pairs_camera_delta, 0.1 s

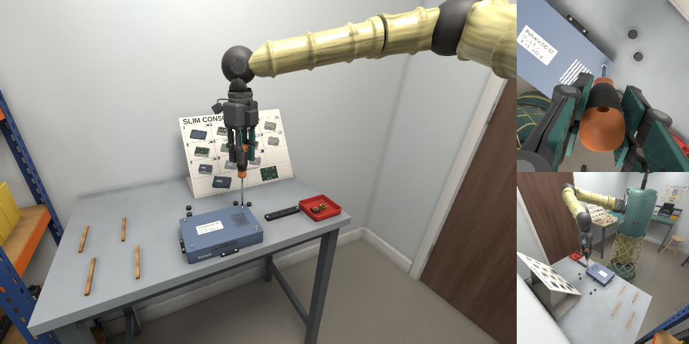R -46 -48 668, 0 91 42, 65 -32 69, 30. Base. Camera 472, 1 -90 -44

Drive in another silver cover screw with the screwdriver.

position x=+0 y=+4 z=+1 rotation rx=+0.4 ry=+23.9 rz=+11.5 grip=-8 | base forward=+0 left=+0 turn_left=+0.0
